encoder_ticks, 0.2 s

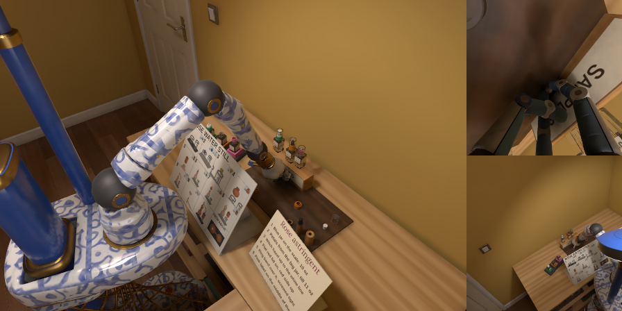R joints -17 55 0 99 -1 -5 0, 633 171 21, 49 15 -86, 82 26 51, 19, tips 0 26 108, 16 8 150, -8 4 147. Torso joints 570. Base. Camera 217 -645 978, 19 71 -68, 96 -29 -4
1856,2675,2045,3178,2037,1988,2053,19,0,26,108,16,8,150,-8,4,147,570,0,0,2048

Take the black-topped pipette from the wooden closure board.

1855,2681,2044,3170,2037,1992,2053,18,0,26,110,13,6,149,-8,10,148,570,0,0,2048
